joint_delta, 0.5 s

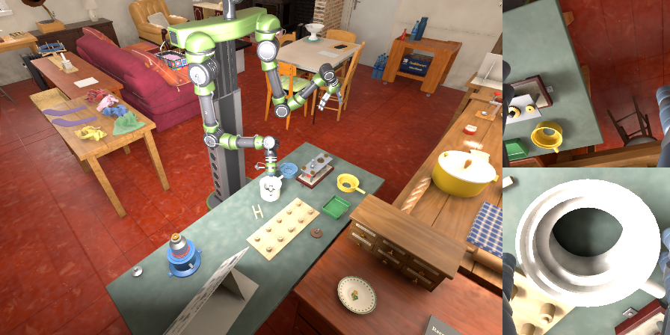R joints -24 -6 109 -37 -88 -114, 446 -134 850, 0 0 -100, -70 72 0, 126, tips 0 -75 146, 12 74 147, -12 74 147. L joints 35 9 133 -23 -106 -158, 385 481 1067, 0 0 -100, 34 94 0, 126, tips 0 75 145, 12 -74 147, -12 -74 147. Torso joints 666. Base. Camera 1136 -902 1875, -56 51 -66, 69 72 -3

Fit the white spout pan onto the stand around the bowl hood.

R500500500500500501476t500519503i500483502m500484502 B500500500
